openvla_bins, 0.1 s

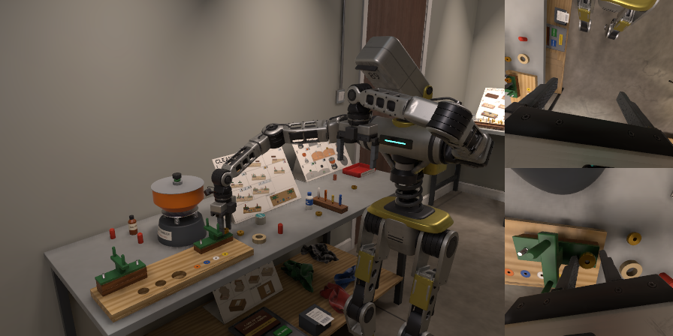R -104 234 1537, 3 95 31, 48 -29 83, 39. L 327 -24 1267, 3 95 31, 66 22 -71, 110. Base. Camera 773, -3 -95 -31

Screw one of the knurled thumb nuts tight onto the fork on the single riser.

128 128 128 128 127 128 0 128 128 128 128 128 128 255 128 128 128
